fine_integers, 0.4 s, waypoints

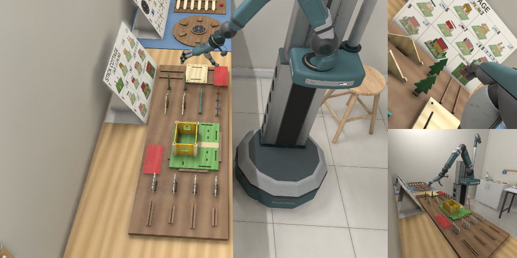R 24 -529 144, -4 -4 -100, -4 -100 4, 96, tips 15 -36 107, 21 129 107, 4 130 108. Base. Camera 1364 -483 1258, -65 -3 -76, -6 100 1
2361,-52857,14406,31043,-706,-581,9600,1514,-3626,10652,2114,12933,10690,450,13043,10810,0,0,0

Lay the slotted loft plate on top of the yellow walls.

2415,-52856,14404,31043,-704,-596,9600,1524,-3579,10588,2122,12938,10684,458,13046,10801,-8046,1,-1
